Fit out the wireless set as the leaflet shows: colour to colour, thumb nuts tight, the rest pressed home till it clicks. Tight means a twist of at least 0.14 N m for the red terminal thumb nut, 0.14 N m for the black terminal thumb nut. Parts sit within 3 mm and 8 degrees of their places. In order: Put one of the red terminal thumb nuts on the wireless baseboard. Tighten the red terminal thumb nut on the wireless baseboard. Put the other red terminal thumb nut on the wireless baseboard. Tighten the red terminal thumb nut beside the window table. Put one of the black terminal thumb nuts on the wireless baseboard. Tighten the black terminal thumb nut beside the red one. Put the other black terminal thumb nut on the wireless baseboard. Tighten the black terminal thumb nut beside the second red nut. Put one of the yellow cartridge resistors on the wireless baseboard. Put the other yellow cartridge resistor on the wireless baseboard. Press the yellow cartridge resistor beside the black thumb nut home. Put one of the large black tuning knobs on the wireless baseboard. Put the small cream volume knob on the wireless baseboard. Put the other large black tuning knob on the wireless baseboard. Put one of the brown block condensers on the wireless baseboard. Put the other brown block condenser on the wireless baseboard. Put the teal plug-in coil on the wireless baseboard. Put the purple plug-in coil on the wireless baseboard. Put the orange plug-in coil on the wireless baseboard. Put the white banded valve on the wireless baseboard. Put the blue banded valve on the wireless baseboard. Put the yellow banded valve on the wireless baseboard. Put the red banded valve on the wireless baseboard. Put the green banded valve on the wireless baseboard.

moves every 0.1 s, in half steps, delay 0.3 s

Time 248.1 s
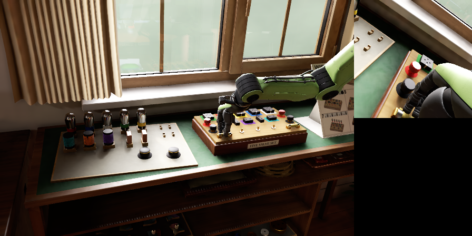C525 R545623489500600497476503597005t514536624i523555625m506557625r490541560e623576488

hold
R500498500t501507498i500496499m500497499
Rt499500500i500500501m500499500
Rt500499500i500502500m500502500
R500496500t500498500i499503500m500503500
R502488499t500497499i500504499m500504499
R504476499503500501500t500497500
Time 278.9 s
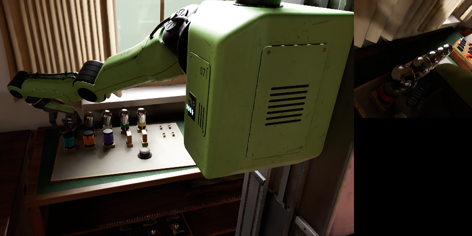C525 R405628490504600499583497556030t515524624i523569625m506569625r490541566e447565444

R500516500501500502500t500505500i500496500m500496500
R500514500501500502500t500511500i500490500m500495500
R500512500t500505500i500495500m500495500
R500508500t500505500i500494500m500495500
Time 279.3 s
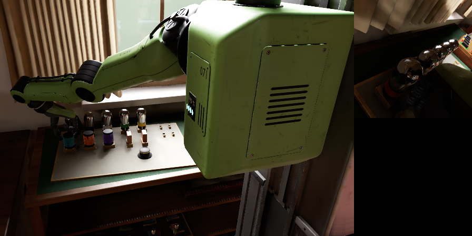C525 R405632490502600498583499556029t515524624i523569625m506569625r490541566e446565443

R500504500500500500500t500502500i500498500m500499500e499500498
R500502500t501508498i499495499m500498499r500500499
Rt502514496i499494498m500496498r500500497
Rt502517494i499492497m500494497
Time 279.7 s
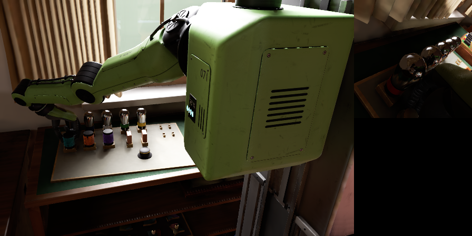C525 R405635490501600499583500556018t515529625i524563626m506563626r490541566e446566442

Rt502516495r500500497
Rt502515495r500500497
hold
Rr500501497
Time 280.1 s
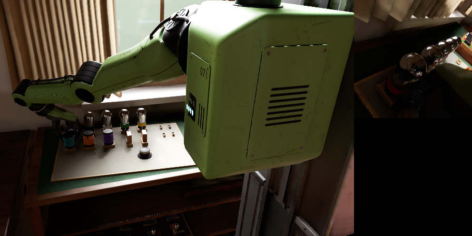C525 R405635490501600499583500556016t515531624i524563626m507564625r490541563e446565442

hold
Rt502514496r500501497
hold
hold
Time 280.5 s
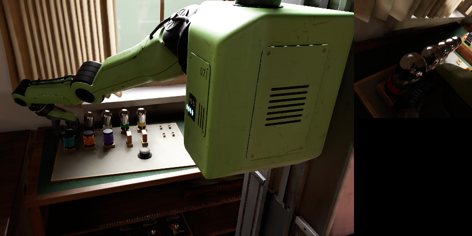C525 R405635490501600499583500556016t515531624i524563626m507564625r490541560e446565442

R497490499m499494498r500501498
R497480499499500498500
R500474500501500497500
R500472500501500497500
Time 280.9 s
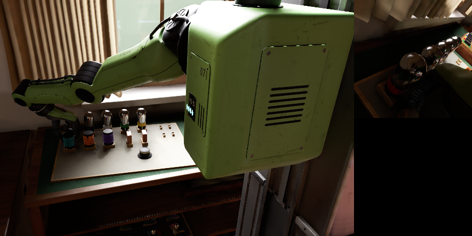C525 R405634490501600499583500556016t515531624i524563626m507564625r490542557e446565442

R502470496499500496500
R500468493501500494500
R496468491502494496500
R492472488501486497500
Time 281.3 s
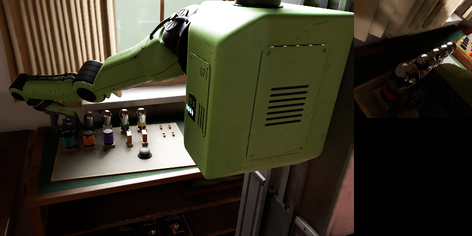C525 R405629490503600499583498556016t515531624i524563626m506564625r490543556e446565443

R485480488500478500500
R481488489500470500500
R481490489500464500500
R482486491503460501500
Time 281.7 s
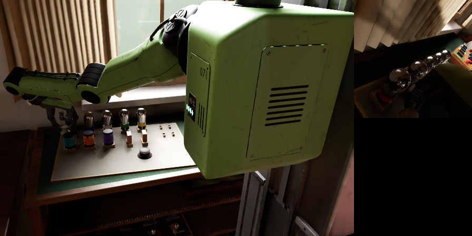C525 R403622488506600500579495562016t515531624i524563626m506564625r490543556e448567444

R483482490504454499500i498491497
R485478481506450498500
R486474468509446499500
R488472457510444501500
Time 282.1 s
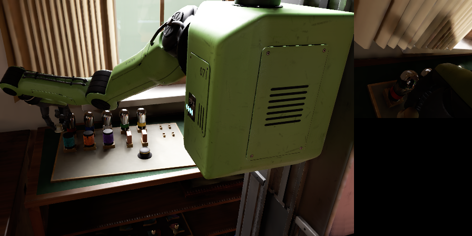C525 R399620486505600503558494581016t515531624i524563626m506564625r490543556e453572446

R489470440509446503500
R488470428506450506500
R488474431502460506500
R488482443500474507500
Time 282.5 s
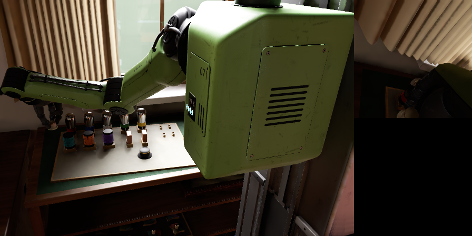C525 R397614479503599512521488597016t515531624i524563625m506563625r490543556e463578451

R492492467499486506500
R497498488498496501500
hold
hold
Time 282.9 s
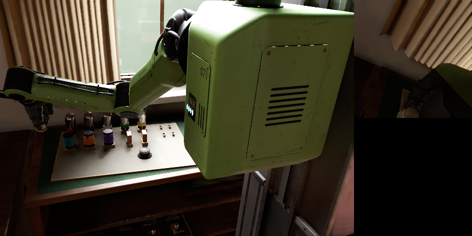C525 R394609466494599514495486599016t515531624i524563625m506563625r490543556e469581452

hold
hold
hold
B495500500
B489500500
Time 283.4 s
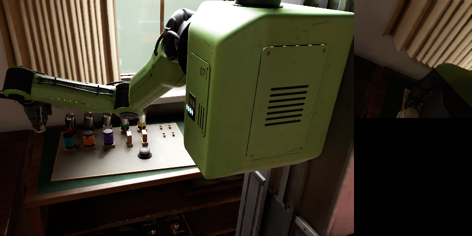C525 R394609465494599513495487599016t515531624i524563625m506563625r490543556e469581452

R503498501 B483500500
B478500500
B472500500
B466500499
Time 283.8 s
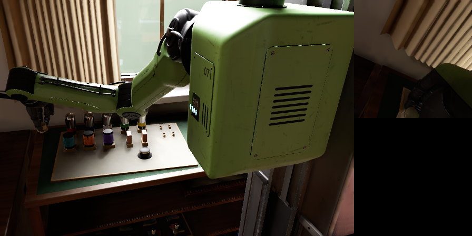C525 R397609466495599513495487599016t515531624i524563625m506563625r490543556e471581452

B461500499
B457500500
B452500500
B447500500
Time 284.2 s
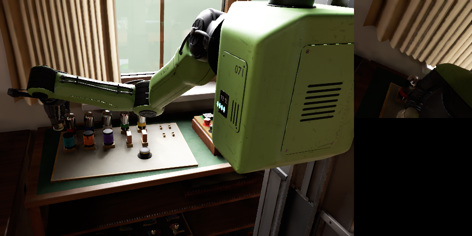C525 R409609470495599513495487599016t515531624i524563625m506563625r490543556e482581456

B444500499
B441500499
B437500499
B434500500
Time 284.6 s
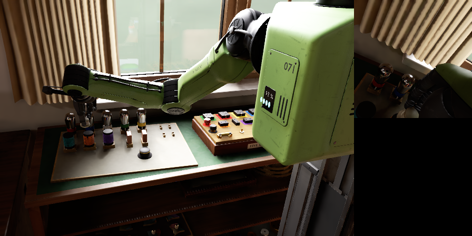C525 R430609477495599513495487599016t515531624i524563625m506563625r490543556e502581462

B431500500
B430500500
B428500499
B427500499
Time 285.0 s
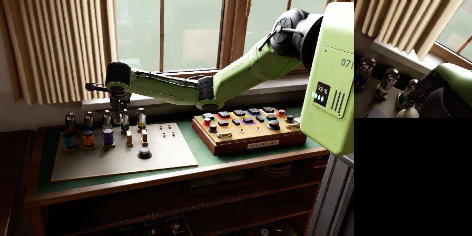C525 R457609486494599513495487599016t515531624i524563625m506563625r490543556e528581471

B427500499
B427500499
B427500500
B427500500
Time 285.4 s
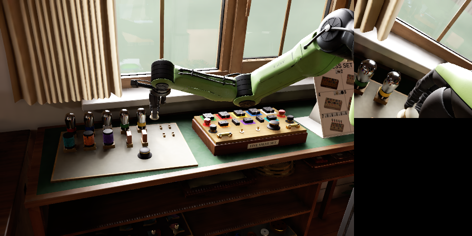C525 R487609496494599513495487599016t515531624i524563625m506563625r490543556e558581480

B428500499
B430500499
B433500500
B435500500
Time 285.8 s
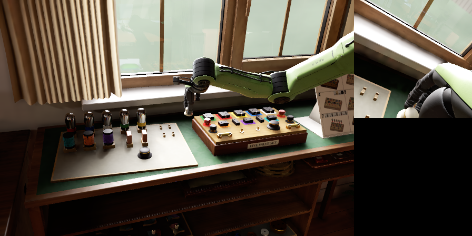C525 R518609505494599513495487599016t515531624i524563625m506563625r490543556e589581490

B438500499
B441500499
B445500500
B449500500
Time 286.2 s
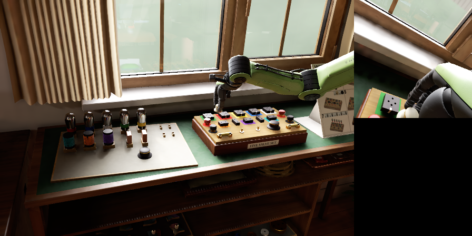C525 R546609514494599513495487599016t515531624i524563625m506563625r490543556e617581499

B454500500
B459500499
B463500500
B468500500
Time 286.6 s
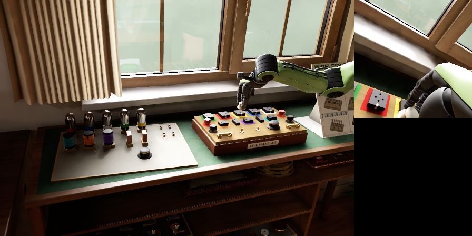C525 R569609522494599513495487599016t515531624i524563625m506563625r490543556e641581507

B474500500
B479500499
B485500500
B491500500
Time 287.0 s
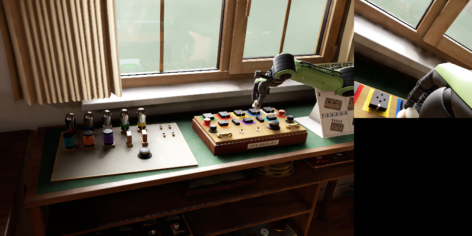C525 R584609526494599513495487599016t515531624i524563625m506563625r490543556e657581512

hold
hold
Rt501514496i498490497
hold
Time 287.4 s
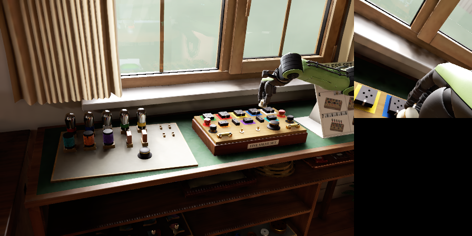C525 R589609528494599513496487599016t515531624i524563625m506563625r490543556e663581514

hold
R497500488499494498500
R489500474496488498500
R481500455493478497500
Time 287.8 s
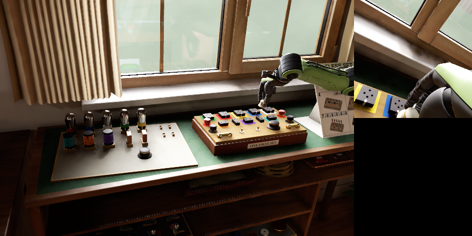C525 R589609528495599513496487599016t514531624i524563625m506563625r490543556e663581514

R475500439493470497500
R472504427491464497500
R471510423491460497500
R473520429493458493500
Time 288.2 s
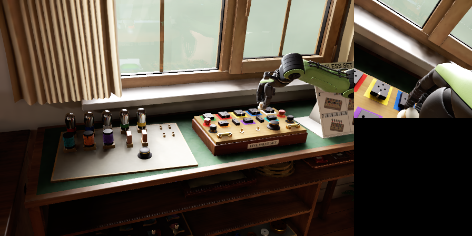C525 R586609521495599509483490598016t514531624i524563625m506563625r490543556e662583511

R478528443496462491500
R486530466498474494500
R494528487499488498500
R498518497499496498500
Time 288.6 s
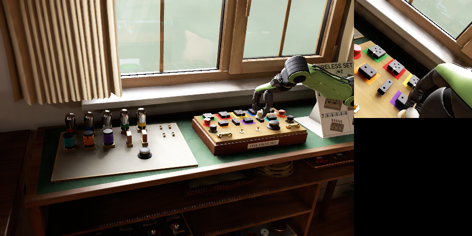C525 R580612505498600502454497589016t514531624i524563625m506563625r490543556e661588504

hold
hold
hold
R502502499t503521493i498487496m500491496
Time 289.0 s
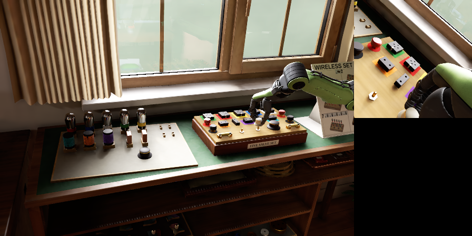C525 R579617503501600501447499585016t514531624i524563625m506563625r490543556e661590501

R503504501t504525491i498485495m500489495
R503508501t504526490
R502510499
R502514499500498500500
R500516500
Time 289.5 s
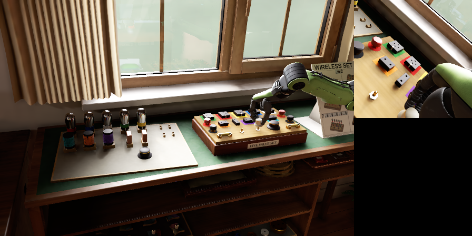C525 R579618502501600501447499585016t514531624i524562625m506563625r490543556e661590501

R500514500
R499510498
R500508500500498500500
R500508500
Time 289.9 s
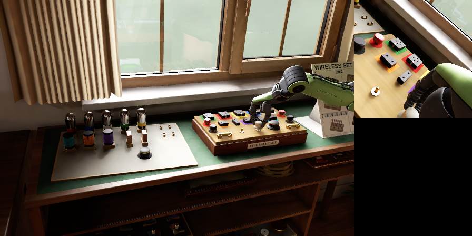C525 R580620502501600501446500584015t514532624i525562625m506563625r490543556e663591501

R500508500
R500510500
hold
Ri497485494
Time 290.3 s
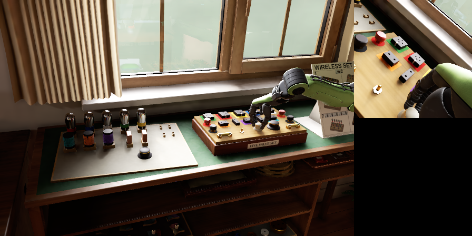C525 R580622502500600501445500584015t514532624i525562625m506563625r490543556e663591501

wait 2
R500502500
R500498500500502500500
R500496500
R500496500t505526490
R500496500
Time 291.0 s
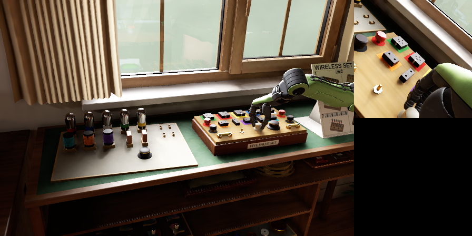C525 R580622502500600501445500584015t514532624i525562625m506563624r490543556e663592501

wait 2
Rt503513496i498492498m500495498
Rt500501500i500500501m500499500
Rt500499500i500501500m500501500
R500494500t500498500i500502500m500503500
R499482498502500499500t500497499i500503499m500504499
R497466499t501495500i500505500m500505500r500499502
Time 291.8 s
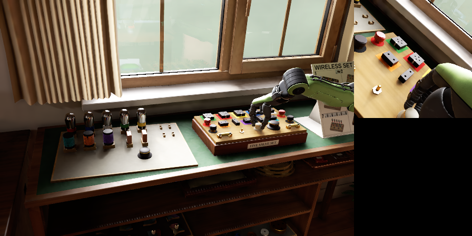C525 R580622502500600501446500584018t514530625i525563626m506564625r490543556e663591501

R481462504504494499500t501496500m500502501r500499505
R467468508504488499500i499503500m500501501r500499505
R475482505503490501500r500499506
R491494501r500499505
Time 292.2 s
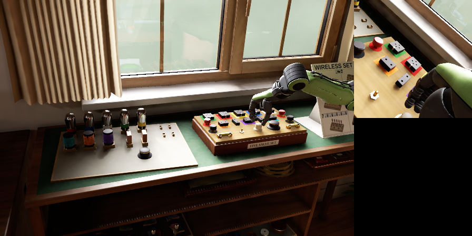C525 R579617502500600502445499584027t514526624i525567626m506569625r490542557e662590501

Rr500499504
R501498502500500500500
hold
Rr500500501 B505500500
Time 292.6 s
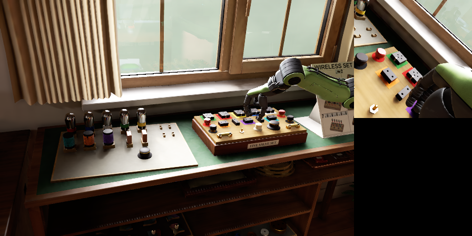C525 R574613503500600503441497580029t515524624i524569625m506569625r490541564e658588500

B514500500
B524500501
B534500502
R496504498 B543500502
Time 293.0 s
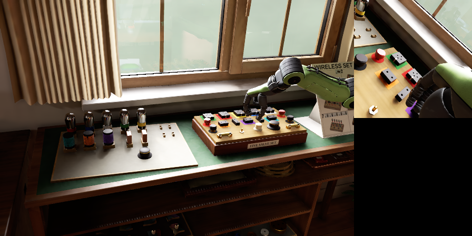C525 R573613503500600503441497580029t515524624i524569625m506569625r490540566e657588500

B550500502
B556500502
B562500502
B566500503
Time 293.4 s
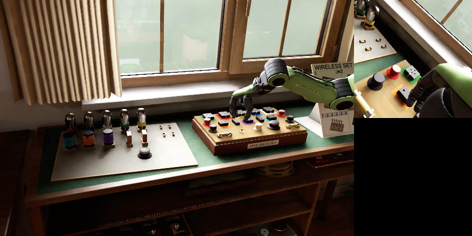C525 R558613498500600503440497580029t515524624i524569625m506569625r490540566e644588496

B567500503
B567500503
B567500503
B565500503
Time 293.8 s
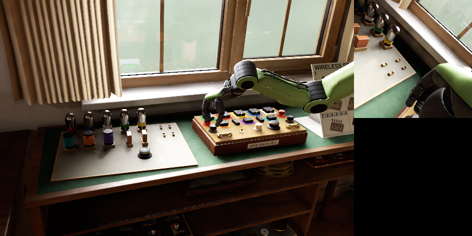C525 R531613488500600503440497580029t515524624i524569625m506569625r490540566e618588487

B560500502
B554500502
B548500502
B540500502
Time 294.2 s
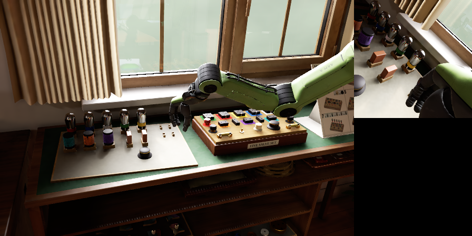C525 R503614478500600504439497579029t515524624i524569625m506569625r490540566e590588478

B531500501
B521500501
B511500500
hold
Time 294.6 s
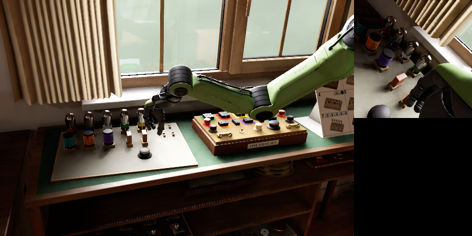C525 R484614471500600504439497579029t515524624i524569625m506569625r490540566e569588471

hold
hold
hold
hold
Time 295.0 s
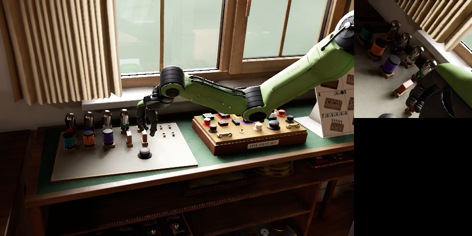C525 R480613470500600504439497579029t515524624i524569625m506569625r490540566e563588468

R493506504501498502500t500493500i500507500m500508500
R485514510501494502500
R483532511501492502500i500506500
R484546508500492500500
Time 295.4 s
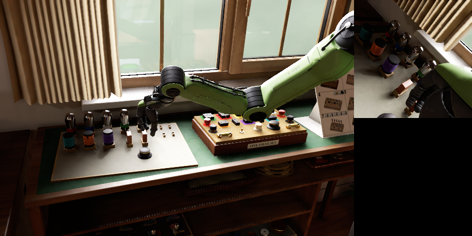C525 R480613470500600504439497579029t515524624i524569625m506569625r490540566e564588469

R490544507499494498500
R497530502
R500514500
hold
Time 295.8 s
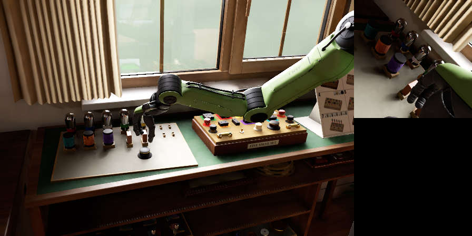C525 R476621472500600504434497575043t515518624i524576625m506577626r490540566e564589468

R500500500
hold
R500502500
R501512497498502501500
R501526497496504501500
R500538500497502499500
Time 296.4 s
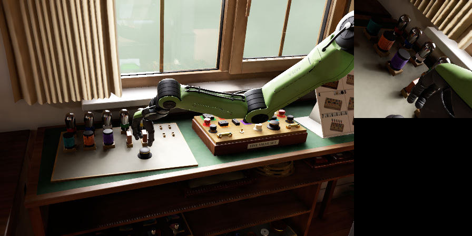C525 R476624472500600503434497575044t515517624i524576625m506577626r490540566e565590468

R500540500497498499500t500505500i500496500m500495500
R502534499t500508500i500492500m500491500
R502524499500498500500t501506499i500497499m500497499r500500499
R500512500500498500500t500502500i500497500m500497500r501500500
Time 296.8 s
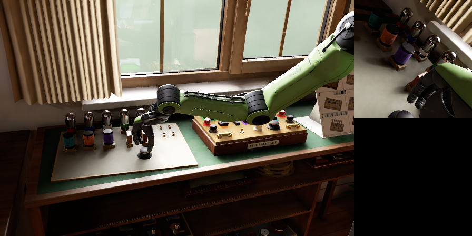C525 R476630472500600501435499576043t515518624i524576625m506577626r490540566e565591467

Rt500499500i500495500m500499500
Rt500498500i500496500m500500501
Rt500501500i500499500m500499500
Rt501507499m500497499r499500499
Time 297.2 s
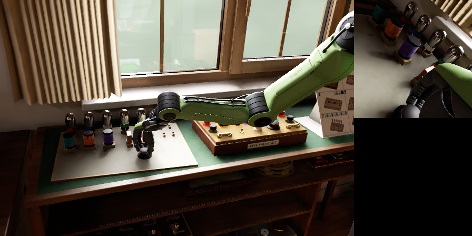C525 R476635472500600500434500575033t515523624i524571625m506571625r490540566e566592466

Rt501509499i500499500r499500497
Rt501507499m500497499
Rt500507499i499496499m500496499r500500497
R500498500t500509498i499495498m500495498r500500497
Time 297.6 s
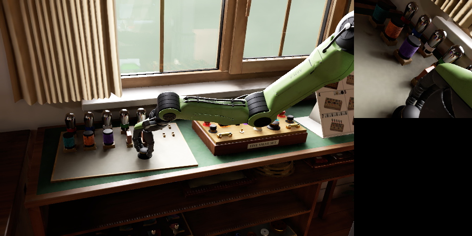C525 R476635472500600500434500575031t515523624i524569626m506570625r490540566e566592466

R502490499501500502500i499495499
R506482501502502503500t501511498i499495499m500494498r500500497
R526482507500506512500r500501497
R549488513502510518500i499494499
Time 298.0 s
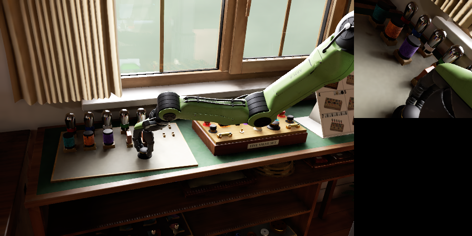C525 R476634472500600500434500575030t515524624i524568625m506570625r490540561e566592466

R575492520504512517500t500512498m499493499r500501498
R590494525506512513500t501513497i499493499m499493498r500501498
R596496526509508506500t501514497
R596500526510506501500m500493497r500501499
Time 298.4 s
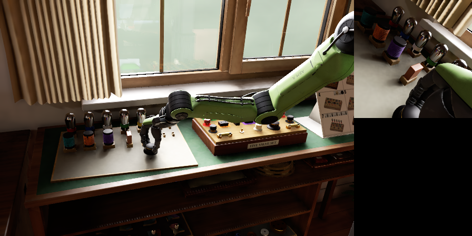C525 R483631474490600502438492578029t515524624i523568625m507569625r490541558e573592472

R595502524511506498500r500501499
R589504523509506496500m500493498
R577506519508506495500
R558506512506504494500
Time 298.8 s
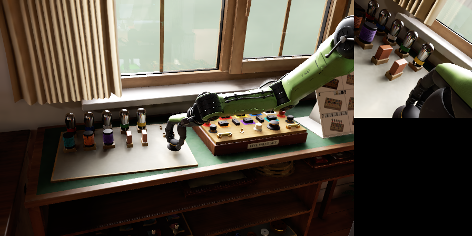C525 R504630481486599510444484581029t515524624i523568626m506569625r490543556e590588488

R532504505
hold
hold
hold
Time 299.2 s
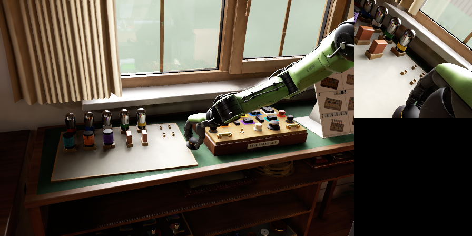C525 R519631484489598515446481582029t515524624i523568626m506569625r490543556e599580497

Rt500514496
hold
R500496500500500500500
R500488500e500488500
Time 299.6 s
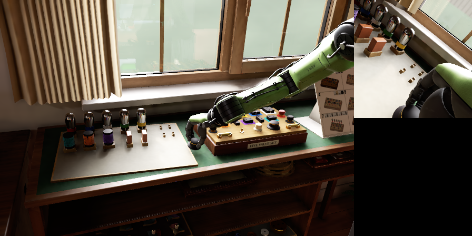C525 R520631485489598516446481582029t515524624i523568626m506569625r490543556e600579498

R500476500e500474500
R500464500e500462500
R502454499e498456501
R502444499e498452504
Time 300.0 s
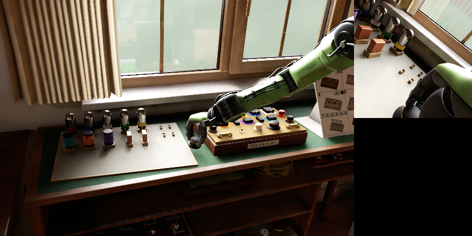C525 R519630485489598516446481582029t515524624i523568626m506569625r490543556e600578498

R500446500e498452504
R501450502e498454501
R501452502e498454501
R500454500e500456500
